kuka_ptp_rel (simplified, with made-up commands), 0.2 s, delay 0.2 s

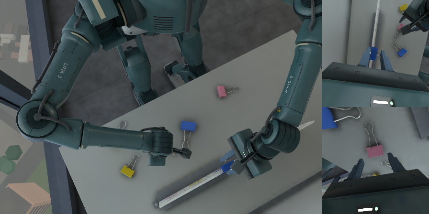R joints 105 50 -120 111 -87 75 -3, 410 -244 60, -6 -9 -99, 88 -48 -1, 69. L joints 115 0 -122 60 -37 58 -52, 556 -87 214, 7 -41 -91, -99 7 -10, 28. Torso joints 332. Base. Camera 495 -271 1003, -21 12 -97, 47 88 1

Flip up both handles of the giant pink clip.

L: PTP_REL {A1 -0.07, A2 -0.11, A3 -0.05, A4 -0.18, A5 -0.02, A6 0.01, A7 0.15}
L: GRIP(19.5)
